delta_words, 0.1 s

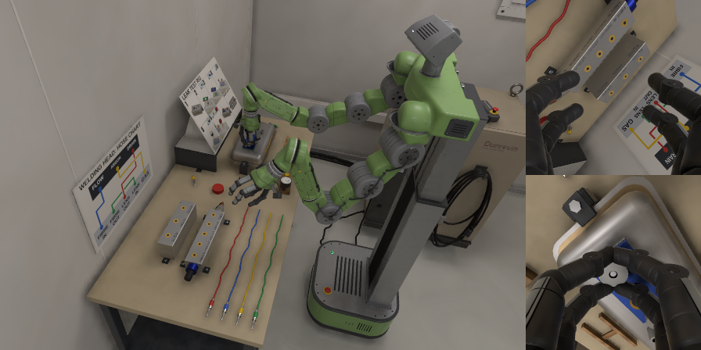R 5 1010 1368, 0 100 0, -62 0 78, 0, tips 20 -4 145, 18 4 145, -18 8 145, -18 -7 146. L -11 885 882, -64 76 -10, -64 -60 -49, 64, tips 18 40 147, 18 -40 147, -18 -39 146, -18 39 146. Base. Camera 1136, 5 66 75, 100 -7 0

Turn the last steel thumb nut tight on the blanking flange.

R left 1 up 3 ccw 4 open 8t499489501i500510501m500507502r500493501 L right 0 open 1t500500500i500500500m500500500r500500500 B500500500
